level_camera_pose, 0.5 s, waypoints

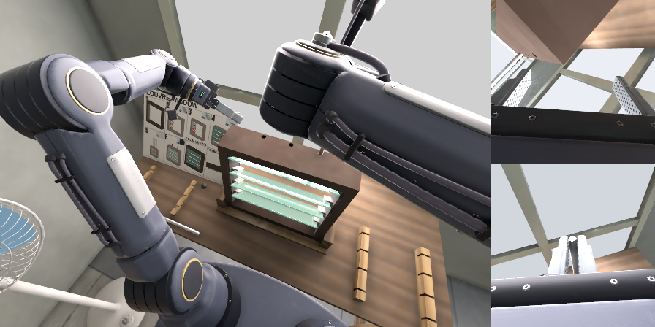R 182 195 350, 58 34 74, 79 0 -62, 11. L -32 399 487, 82 54 -18, -20 57 80, 110. Base. Camera 750, 0 78 62, 100 0 0
R545549337558534574579500438011 L492600372582554482480557580110 B500500500

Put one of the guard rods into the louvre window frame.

R545585337558534574579500438006
